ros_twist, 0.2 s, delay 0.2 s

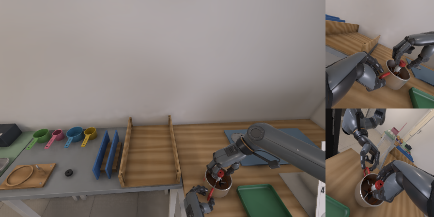R 489 -188 93, 0 0 -100, -19 98 0, 34, tips 17 22 123, 26 70 124, 6 73 124, -13 41 62. L 420 -133 46, 54 -67 -50, -78 -63 0, 18, tips 17 -29 123, 25 -64 125, 6 -64 124, -13 -40 66. Base. Camera 137 8 649, 81 8 -59, 10 -99 0

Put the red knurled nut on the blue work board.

right_twist: {linear: {x: -0.002, y: 0.001, z: 0.001}, angular: {x: 0.01, y: -0.01, z: -1.09}}
right_gripper: {position: 0.033}
right_thumb: {thumb_x: 0.000, thumb_y: 0.000, thumb_z: 0.000}
right_index: {index_x: 0.000, index_y: 0.000, index_z: 0.000}
right_middle: {middle_x: 0.000, middle_y: 0.000, middle_z: 0.000}
right_ring: {ring_x: 0.000, ring_y: 0.000, ring_z: 0.000}
left_twist: {linear: {x: 0.000, y: 0.000, z: 0.000}, angular: {x: 0.00, y: 0.00, z: 0.00}}
left_gripper: {position: 0.018}
left_thumb: {thumb_x: 0.000, thumb_y: 0.000, thumb_z: 0.000}
left_index: {index_x: 0.000, index_y: 0.000, index_z: 0.000}
left_middle: {middle_x: 0.000, middle_y: 0.000, middle_z: 0.000}
left_ring: {ring_x: 0.000, ring_y: 0.000, ring_z: 0.000}
cmd_vel: {linear: {x: 0.000, y: 0.000}, angular: {z: 0.00}}
